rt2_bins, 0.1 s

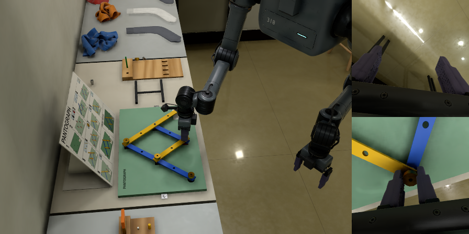R 401 -185 60, 1 0 -100, -74 -67 0, 26. L 242 308 128, 0 0 -100, 0 100 0, 94. Base. Camera 1176 670 1220, -48 -56 -67, -76 65 0

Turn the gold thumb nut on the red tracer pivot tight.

0 128 128 128 128 128 128 147 128 128 128 128 128 128 0 128 128 128
